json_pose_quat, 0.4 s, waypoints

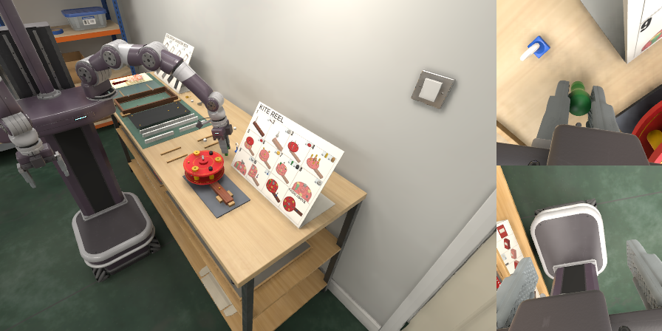R 335 -103 99, 0 0 -100, 0 -100 0, 94. L 504 541 52, 13 10 -99, 64 -77 1, 22. Base. Camera 1342 40 755, -62 46 -64, 60 80 0
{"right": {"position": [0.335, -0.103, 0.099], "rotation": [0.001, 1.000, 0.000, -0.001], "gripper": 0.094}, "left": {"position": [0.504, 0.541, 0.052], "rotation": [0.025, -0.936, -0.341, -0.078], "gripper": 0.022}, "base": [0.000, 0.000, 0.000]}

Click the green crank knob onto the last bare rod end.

{"right": {"position": [0.334, -0.104, 0.100]}, "left": {"position": [0.509, 0.484, 0.127], "rotation": [0.019, -0.955, -0.284, -0.079], "gripper": 0.000}}
